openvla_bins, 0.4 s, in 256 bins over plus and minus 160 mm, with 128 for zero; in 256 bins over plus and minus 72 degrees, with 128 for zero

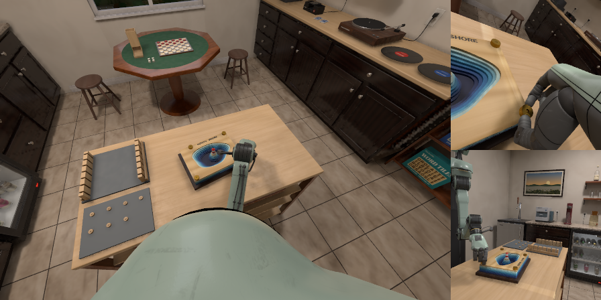R 86 38 884, -1 55 83, 32 -79 53, 9, tips 22 37 128, 24 74 131, 8 54 76, -13 51 67. Base. Camera 796, 0 -59 -81

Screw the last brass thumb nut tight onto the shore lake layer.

127 128 128 135 151 175 0 128 128 128 128 128 128 128 128 128 128 128 128 128 128 128
